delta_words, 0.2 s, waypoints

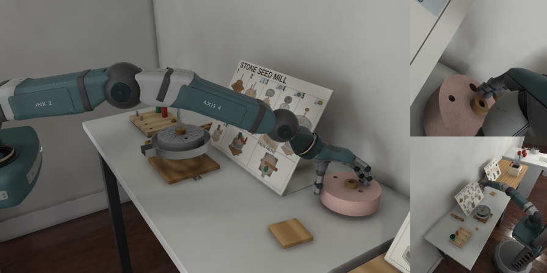R 311 524 813, 22 98 0, 97 -22 2, 96, tips 15 -12 123, 24 106 124, 7 106 126. Base. Camera 579, -2 42 91, 100 5 0

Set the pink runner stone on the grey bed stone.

R down 2 tipaway 0t500500500i500500500m500500500 B500500500
